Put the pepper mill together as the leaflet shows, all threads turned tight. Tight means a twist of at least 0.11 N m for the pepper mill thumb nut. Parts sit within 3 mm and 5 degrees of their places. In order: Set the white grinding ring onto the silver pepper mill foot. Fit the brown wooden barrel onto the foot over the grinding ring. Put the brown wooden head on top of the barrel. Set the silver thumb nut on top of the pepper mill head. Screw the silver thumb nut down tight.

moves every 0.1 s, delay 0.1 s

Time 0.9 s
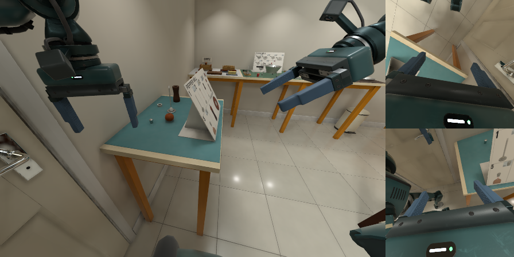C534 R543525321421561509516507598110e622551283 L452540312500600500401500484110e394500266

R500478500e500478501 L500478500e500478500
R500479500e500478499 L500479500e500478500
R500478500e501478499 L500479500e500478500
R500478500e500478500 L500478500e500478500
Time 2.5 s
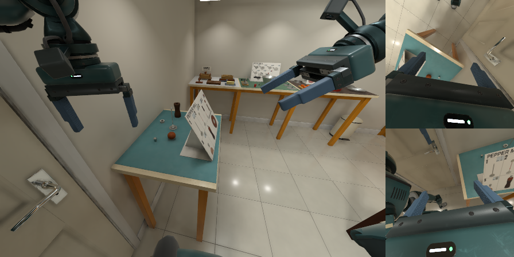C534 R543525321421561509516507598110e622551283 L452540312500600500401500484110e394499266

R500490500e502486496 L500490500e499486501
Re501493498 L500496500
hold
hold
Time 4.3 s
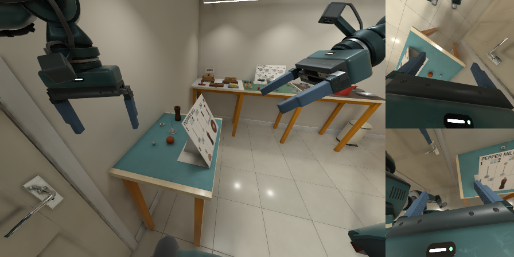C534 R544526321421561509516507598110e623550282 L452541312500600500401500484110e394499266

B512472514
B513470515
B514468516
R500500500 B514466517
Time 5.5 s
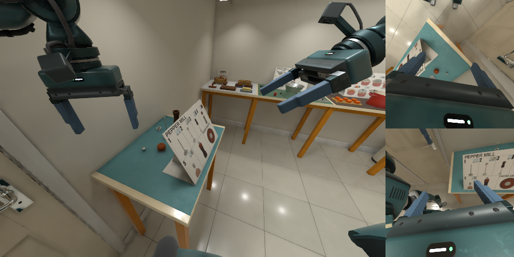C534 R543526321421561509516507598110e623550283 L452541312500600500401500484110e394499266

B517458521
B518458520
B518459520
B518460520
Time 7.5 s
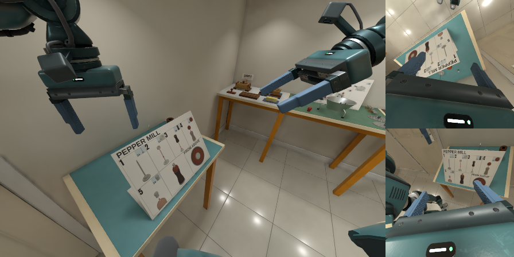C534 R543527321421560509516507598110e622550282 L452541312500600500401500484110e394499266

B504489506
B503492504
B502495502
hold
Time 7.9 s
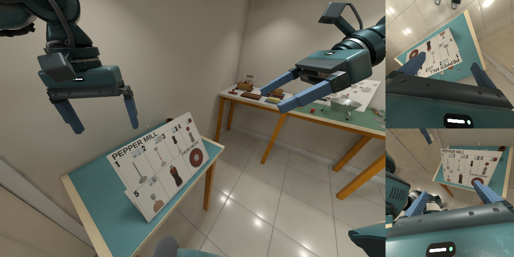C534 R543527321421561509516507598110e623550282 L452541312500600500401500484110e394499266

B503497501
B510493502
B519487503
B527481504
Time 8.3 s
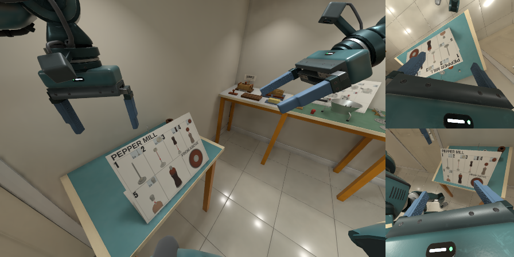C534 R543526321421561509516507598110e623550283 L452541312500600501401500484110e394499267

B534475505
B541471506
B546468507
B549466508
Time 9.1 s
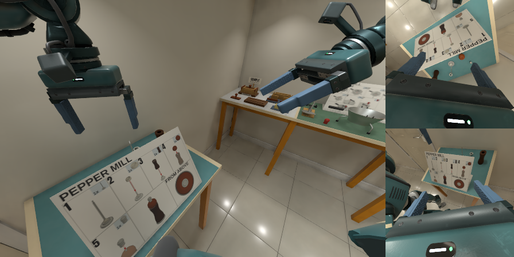C534 R543526321421561509516507598110e623550282 L452541312500600500401500484110e394499266

B547467507
R499499499 B542470507
B536474506
B529480505
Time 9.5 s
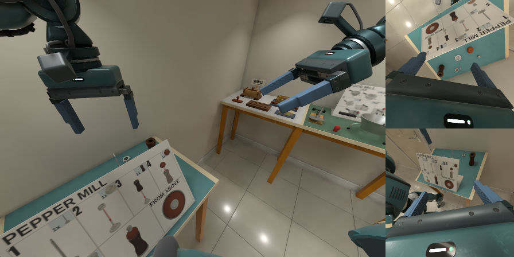C534 R543526321421561509516507598110e624550285 L452541312500600500401500484110e395499268

B522485503
B513491502
B505496501
hold
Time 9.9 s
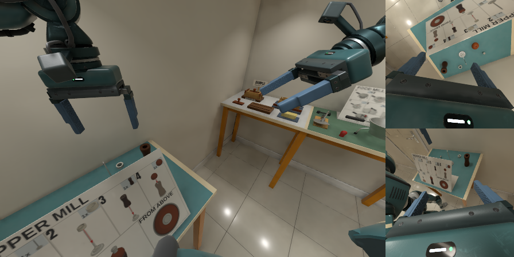C534 R543527321421560508516507598110e622550282 L452541312500600500401500484110e394499265

hold
hold
hold
hold
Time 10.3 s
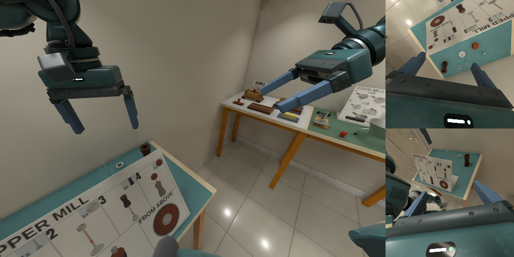C534 R543526321421561509516507598110e623550283 L452541312500600500401500484110e394499266

hold
L500500500500500500460
L499502502500498499460
L497504505500495498460
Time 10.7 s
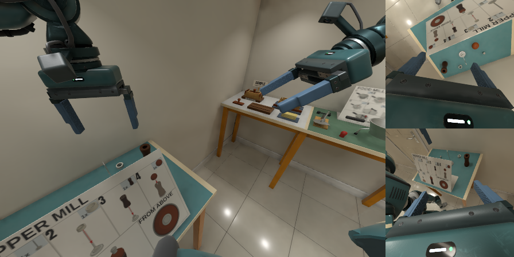C534 R543526321421561509516507598110e623550283 L452541312500600500401500484105e394499266

L493508510499491496461
L491511514499487494500
L489514516499484493500
L489515517499483493500
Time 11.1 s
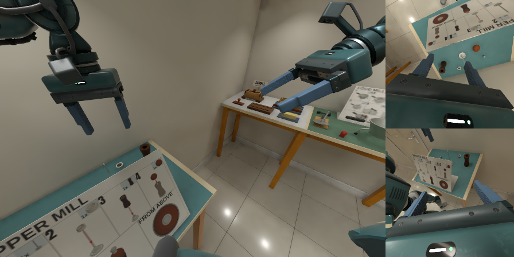C534 R543526321421560509516507598110e623550282 L450544316506600500404505472069e392501266

L489515518499483493500
L489515519499483493500
L488515519499483493500e493509499
L488515519499482492500e493509498
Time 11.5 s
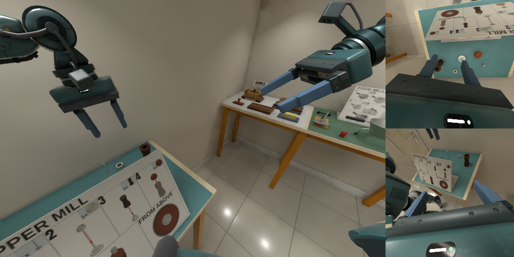C534 R543526321421561509516507598110e623550282 L445550323516599501415514449057e388507266

L487516519499482492500
L485519518499482492500
L483521517499483493500
L482523517499483493500
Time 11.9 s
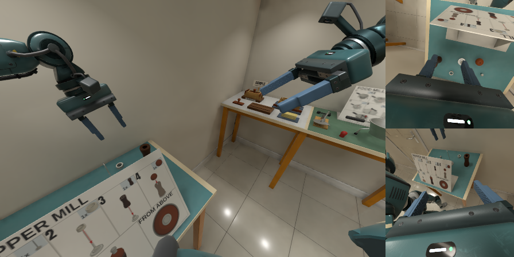C534 R543526321421561509516507598110e623550282 L440557331527596504433522429057e385511266

L481523517499482493500
L481524517499482493500
L481524516499483492500
L481524516499483492500
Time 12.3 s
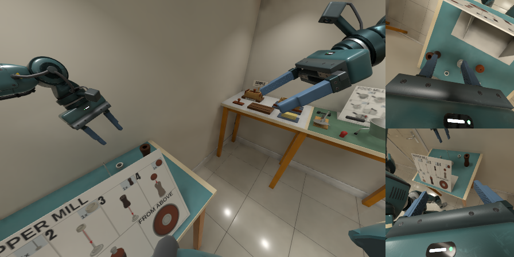C534 R543526321421561509516507598110e623550282 L432567339535593510455526414057e382518265

L480524517499482493500e495510497
L480524517499482493500e496511499
L480523517500482493500e495514498
L480524517500482493500e496514500
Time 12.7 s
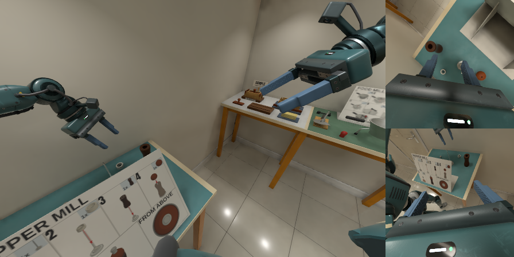C534 R543526321421560509516507598110e623550282 L424577346541589518481528406057e379523264

L480524517499483493500
L480524517499483492500
L480524517499482492500
L479524517499482493500
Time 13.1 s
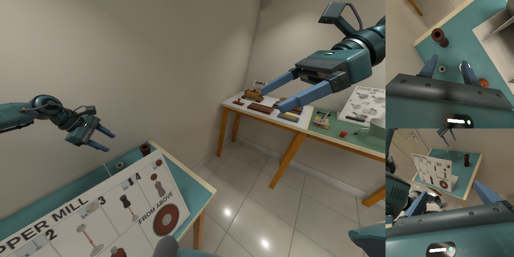C534 R543526321421561509516507598110e623550282 L417586352545585526505527404057e378530264

L479523517499482493500
L480524518499482493500
L480524517499482493500
L481525515499483493500
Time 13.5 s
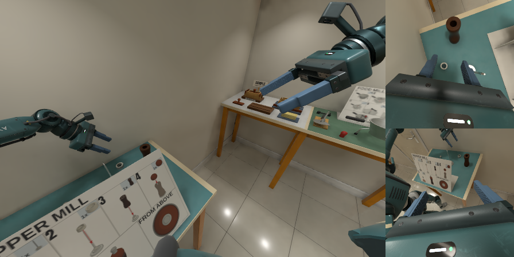C534 R543526321421561509516507598110e623550282 L407597360546580538536522409057e378536266

L485526511500483493500
L490528507500482493500
L493530503499482493500
L496532500499482492500
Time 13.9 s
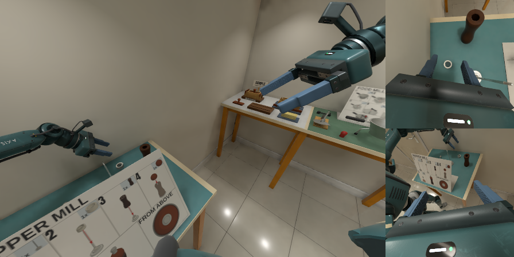C534 R543526321421561509516507598110e623550282 L400608365543576548560516421057e379543267

L497532499499482492500
L497532498499483493500e500510499
L497530498499484494500e501510501
L498527499499485494500
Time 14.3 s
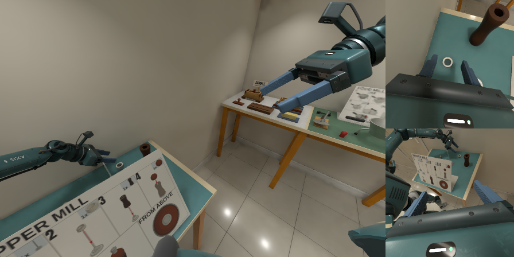C534 R543526321421561509516507598110e623550282 L399621365538573557579507439057e378549266

L498520499499489495500
L499512500500493497500
L499506500
L500502500500499500500
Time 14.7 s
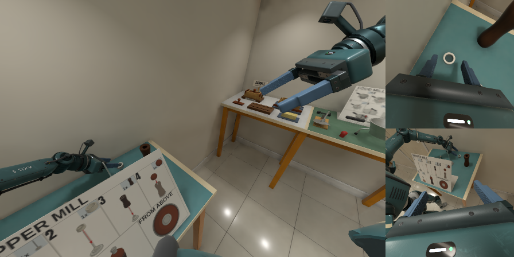C534 R543526321421561509516507598110e623550282 L398630365533571562588500453057e379553266

L500500500
hold
hold
hold
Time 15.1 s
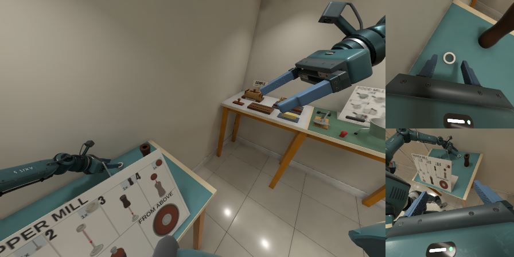C534 R543526321421561509516507598110e623550282 L398630365533571563589500454057e379553266

hold
L501502502
L503505504
L505511507
L506515509
L506516509
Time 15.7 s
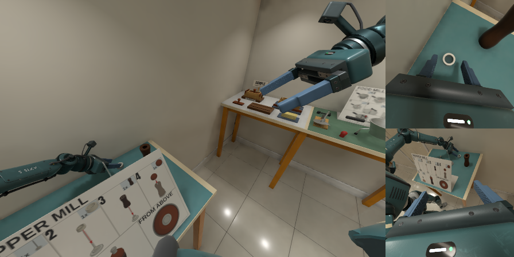C534 R543526321421561509516507598110e623550283 L399632367533571563589500454057e380555268

L505515508
L504511506
L503507505
hold
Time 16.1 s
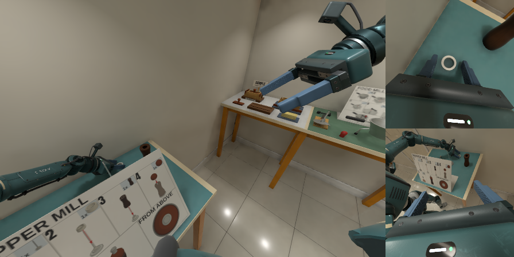C534 R543526321421561509516507598110e623550282 L402638370533571562589500454057e385560271

hold
L500500500
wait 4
L500500500500500500460
L500500500500500500460
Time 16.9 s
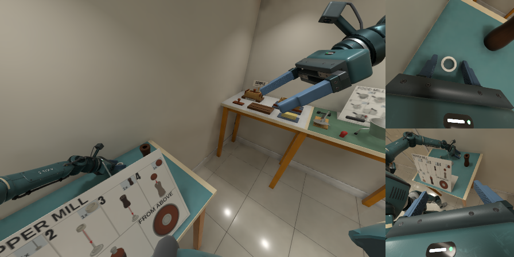C534 R543526321421561509516507598110e623550282 L402639371533571563589500454057e385561272

L500500500500500500460
L500500500500500500460
L500500500500500500462
hold
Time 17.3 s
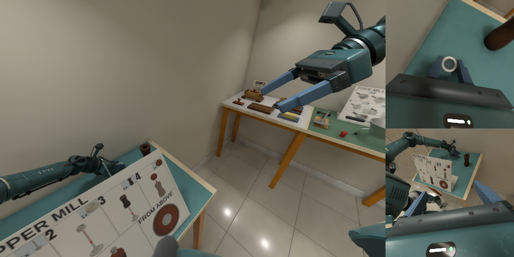C534 R543526321421561509516507598110e623550282 L402639371533571563589500454035e385561272

L500498500
L500494500
L500485500500501500500
L501476499500502500500
L503466497500505500500
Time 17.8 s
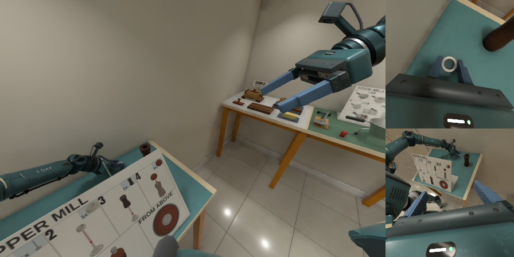C534 R543526321421561509516507598110e623550282 L402636371533571563588500453034e384559271

L506459495500510500500
L508454493500514500500
L511451491500516499500
L513451487500517499500e492477492
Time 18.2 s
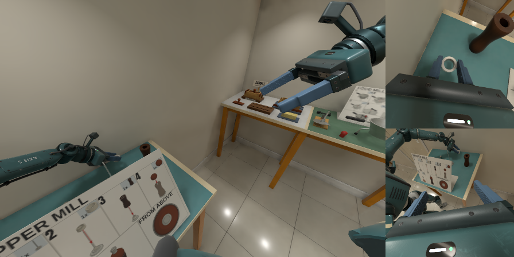C534 R543526321421560509516507598110e623550282 L404620369540571558582501443034e380549268

L517454483499518500500
L521459478499519500500
L524463472500519500500
L524468469500517499500
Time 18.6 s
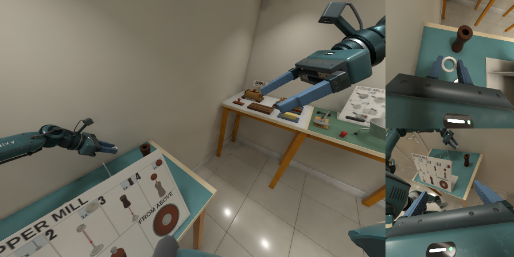C534 R543526321421560509516507598110e623550282 L411601362553571546565500424034e377541264

L521473468500516499500
L516480472499513499500
L511487479499509500500
L506493488500505500500
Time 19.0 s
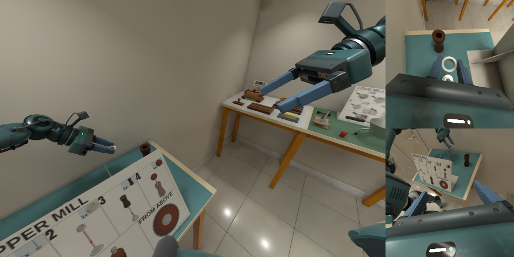C534 R543526321421560509516507598110e623550282 L419590349562571533547500412034e374536258

hold
hold
hold
hold
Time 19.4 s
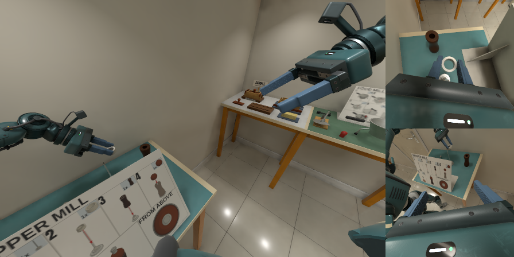C534 R543526321421561509516507598110e623550282 L420588346564571530543500410034e373536256

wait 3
L497501497500501500500
L493503493
L488507488
L485512485
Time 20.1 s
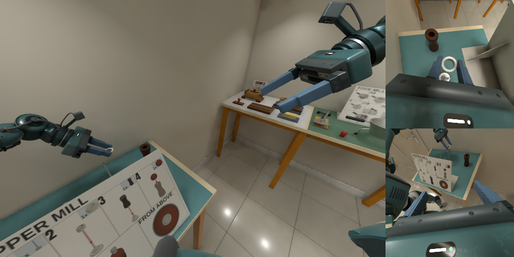C534 R543526321421560509516507598110e623550282 L419589344564571530542500409034e372536255

L486520486e495506488
L490528490e498506495
L495538494
L498544498
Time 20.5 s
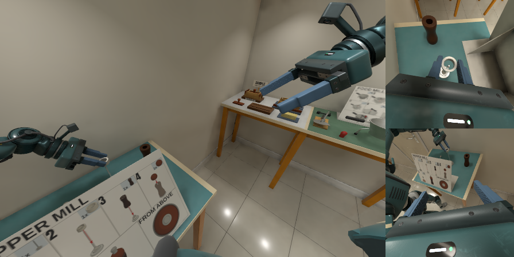C534 R543526321421560509516507598110e623550282 L414599339564571530542500409034e370539250

L499549499
L500550500
L500547500
L500540500
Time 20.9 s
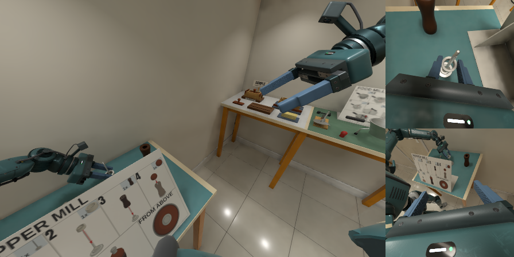C534 R543526321421561509516507598110e623550282 L413619339564571530542500409034e372546254

L499532500
L500525500
L500518500
L500513500e503504504
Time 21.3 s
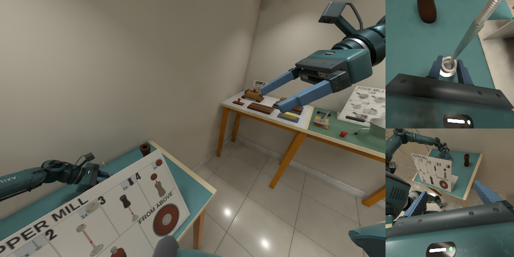C534 R543526321421561509516507598110e623550282 L413632339564571530542500409034e374554257

L499510499e502502503
L500508500
L500506500
L500504500
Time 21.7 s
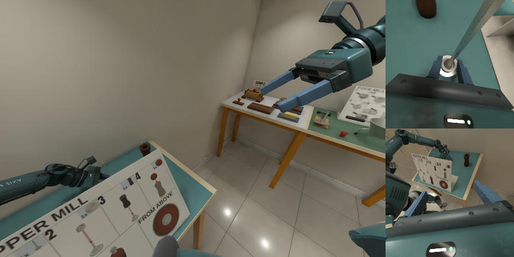C534 R543526321421561509516507598110e623550283 L413635339564571530542500409034e375556259

hold
hold
L500504499499500500520
hold
hold
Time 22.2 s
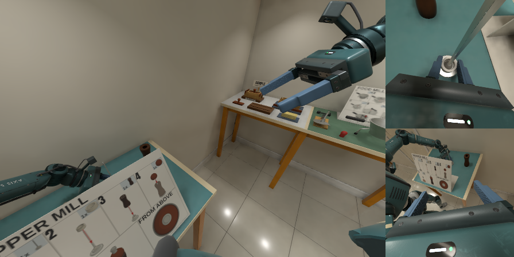C534 R543526321421560509516507598110e622550283 L413635339564571530542500409034e375556259

hold
L500499500
hold
hold
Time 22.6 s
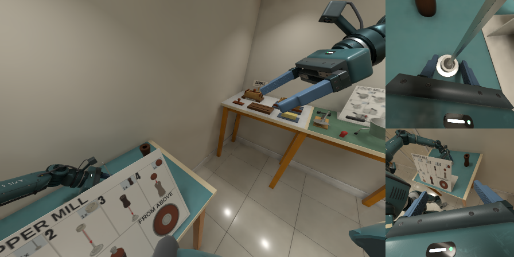C534 R543526321421561509516507598110e622550283 L413636339564571530542500409054e376556259

hold
L497496499
L493492497
L487485495
L482478494500499500500
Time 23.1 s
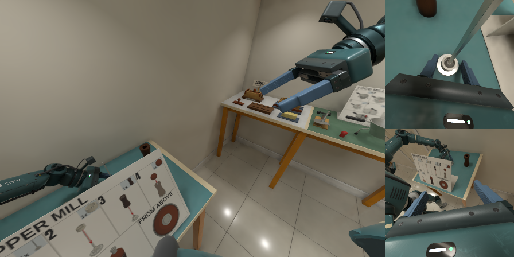C534 R543526321421561509516507598110e622550283 L412635338564571530542500409054e375555258

L477471498499498501500
L476465504498496503500
L476460512497495504500
L476457517497493504524
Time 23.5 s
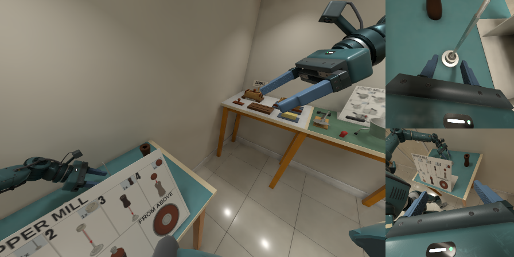C534 R543526321421561509516507598110e623550283 L403623338562572531545500411054e372549253

L476456520497493505500e501478505
L477456520496492505500e504476509
L484460522496493505500
L494468524497493505500
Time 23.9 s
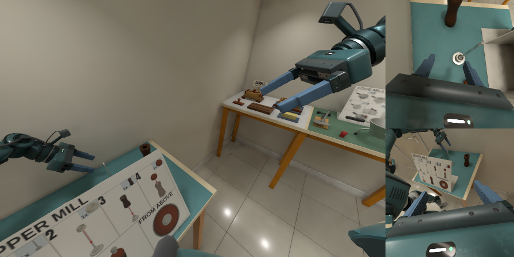C534 R543526321421561509516507598110e623550282 L393605345554578533554499416073e372541255

L511480527498494504500
L526490529498495503500
L537498531498495503500
L542501531498495503500
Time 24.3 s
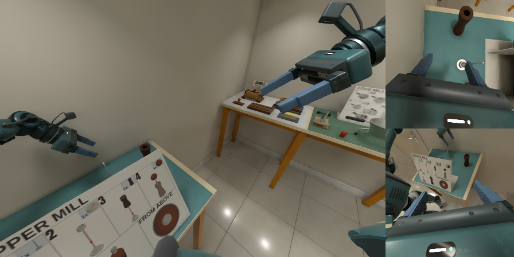C534 R543526321421561509516507598110e623550282 L397596356546582534561499421078e377535263

L544503531498495503500
L544504530498495503500e528493532
L545508525498495504500e529493530
L545512519498495504500e528494526
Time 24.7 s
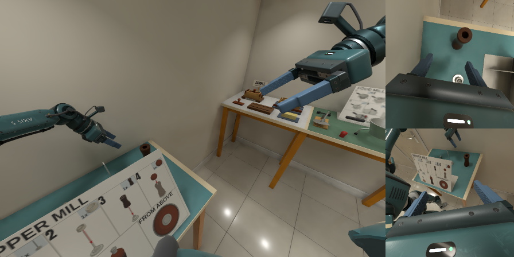C534 R543526321421561509516507598110e623550282 L415597368540585534567498426078e387533276

L544516512498495503500
L540518508498495503500
L530516504498496503500
L519510502
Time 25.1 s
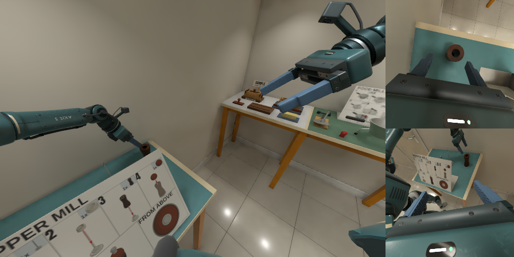C534 R543526321421561509516507598110e623550283 L433603374533588534572499431078e398531286

L508504501500499501500
hold
hold
L500500500
